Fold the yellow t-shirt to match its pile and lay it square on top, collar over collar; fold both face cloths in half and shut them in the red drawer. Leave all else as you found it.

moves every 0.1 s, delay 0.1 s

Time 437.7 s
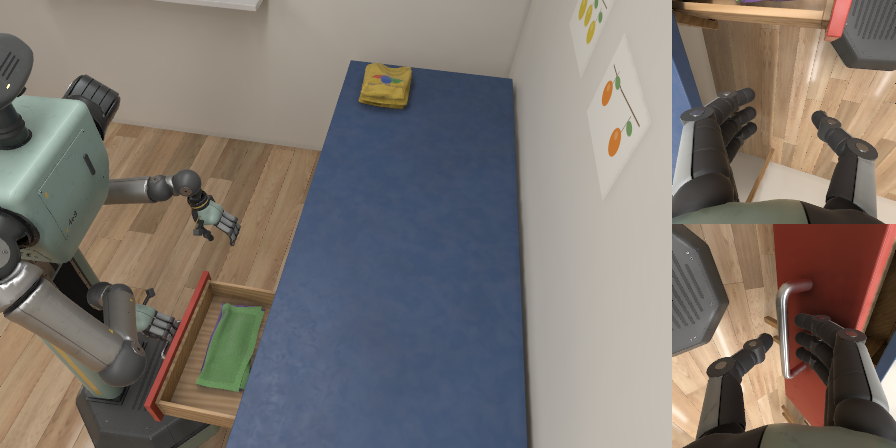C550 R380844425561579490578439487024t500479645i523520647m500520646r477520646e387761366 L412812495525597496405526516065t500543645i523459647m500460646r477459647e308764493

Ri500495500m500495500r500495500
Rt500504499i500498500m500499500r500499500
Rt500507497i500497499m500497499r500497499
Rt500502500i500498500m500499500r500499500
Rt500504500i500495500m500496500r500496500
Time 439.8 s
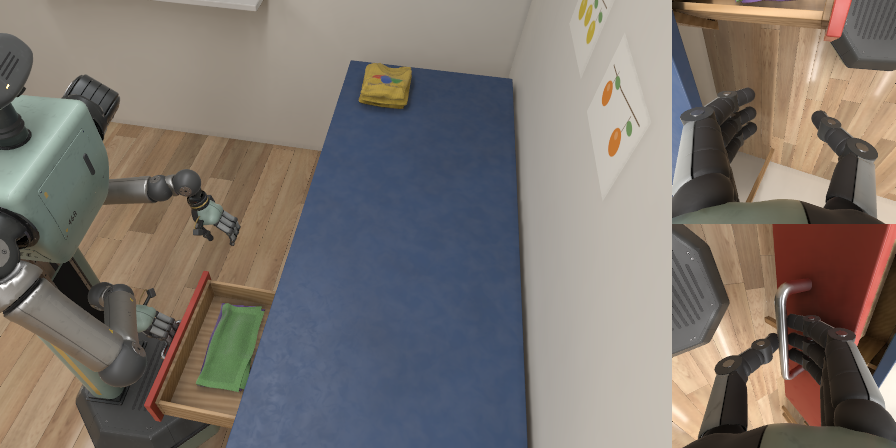C550 R380844425560579490578439487005t500488644i523511646m500510646r477510645e388760366 L412812495526597496405526516065t500543645i523459647m500460646r477459647e308764493

R523499495
R526497495t500522488m500495498
R528495494i500498499
R527496495r500499500
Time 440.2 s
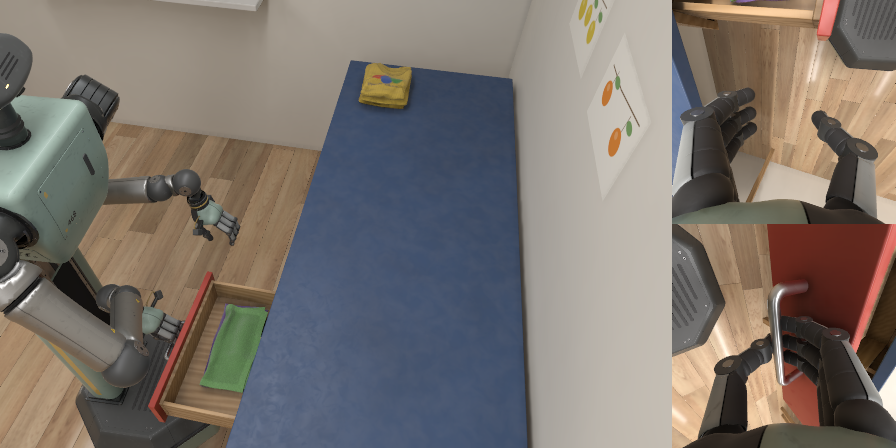C550 R386845424560580490579439487000t500487645i523502643m500503643r477503642e391758365 L412812495526597496405526516065t500543645i523459647m500460646r477459647e308764493

R527496495
R528495495
R528496495500501500500t500521489
R528496495500501501500
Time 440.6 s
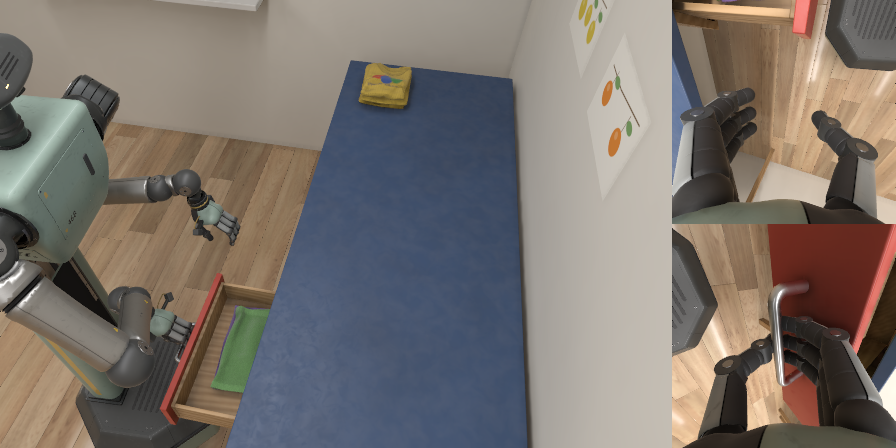C550 R395845422560580490579439487000t500487644i523502643m500503643r477502642e395754363 L412812495526597496405526516065t500543645i523459647m500460646r477459647e308764493

R527496495
R527495495
R527496495
R528496495
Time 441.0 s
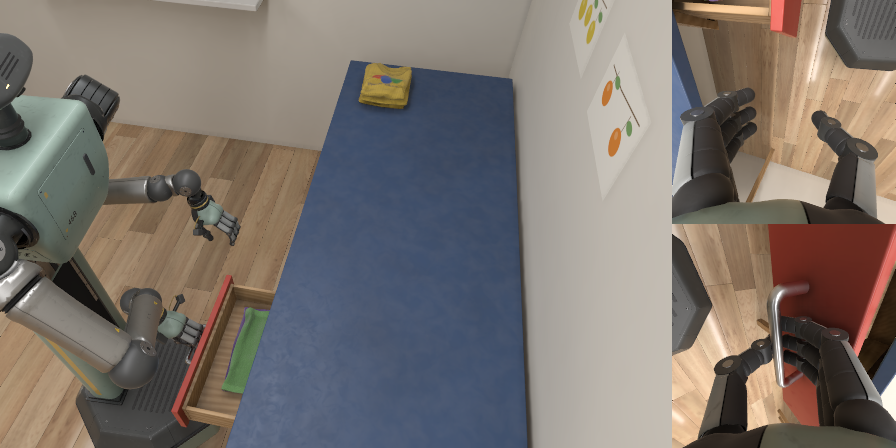C550 R402845421558581490580441487000t500488644i523501642m500503643r477502642e398751361 L412812495526597496405526516065t500543645i523459647m500460646r477459647e308764493

R528496495
R500500500500500500500
R491499502
Rt500519491i500498500m500496499r500499500
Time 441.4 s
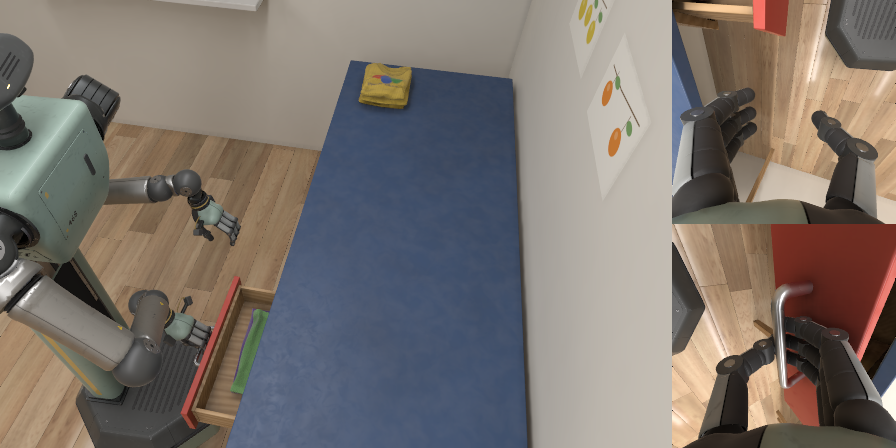C550 R406846420559580490579440487000t500493642i523503643m500505644r477503643e400748361 L413812495525597496405526516065t500543645i523459647m500460646r477459647e308764493

Rt500516492r500496499
hold
Rt500516491i500494497m500493497r500495498
R499497500i500493497
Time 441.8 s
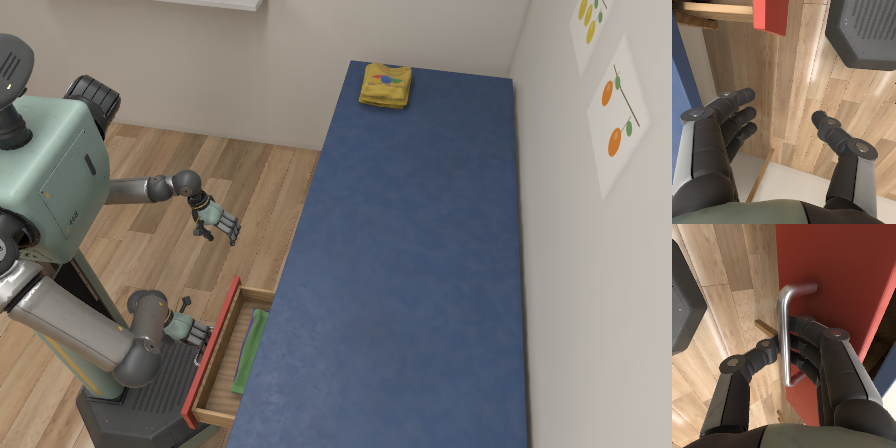C550 R406846420559580490579441487000t500494643i523504644m500506644r477504644e400749361 L413812495525597496405526516065t500543645i523459647m500460646r477459647e308764493

R501497500t500517490
R504497499r500495498
R508497498
R513497497i500495498m500492497e502495493
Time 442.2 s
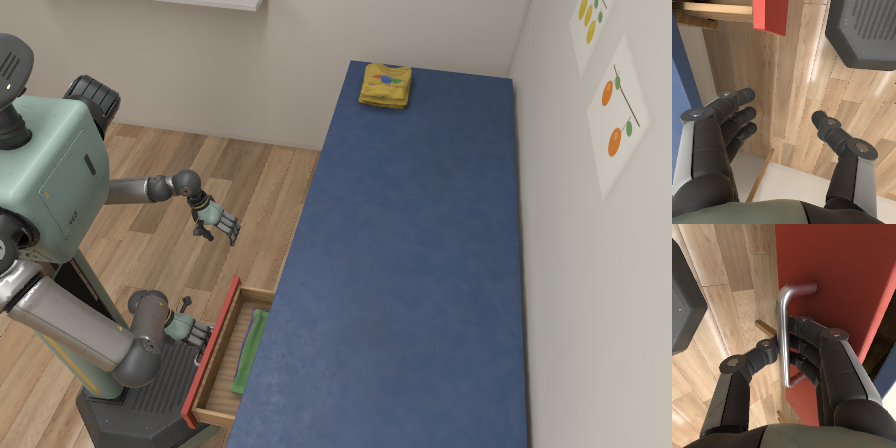C550 R407846420558581491580441487000t500494643i523502643m500507644r477502643e400749361 L412812495525597496405526516065t500543645i523459647m500460646r477459647e308764493

R518497496t500518490i500497499r500499499e502494490
R522496495t500518490i500498499r500499499e502493490
R524496495i500499500r500499500e502493490
R524496495e501494489
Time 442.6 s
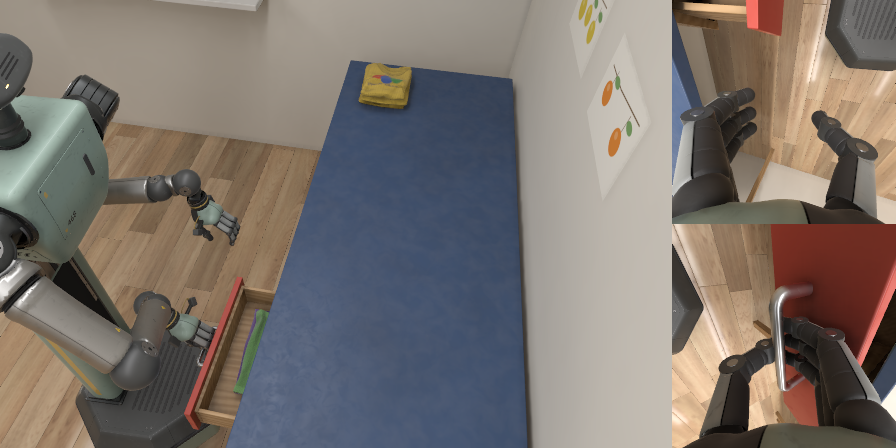C550 R411846420558581491580441488000t500493643i523498642m500506644r477499642e401747359 L412812495526597496405526516065t500543645i523459647m500460646r477459647e308764493

R524496495m500492497e500495489
R524496494
R524496494i500499500
R524496495
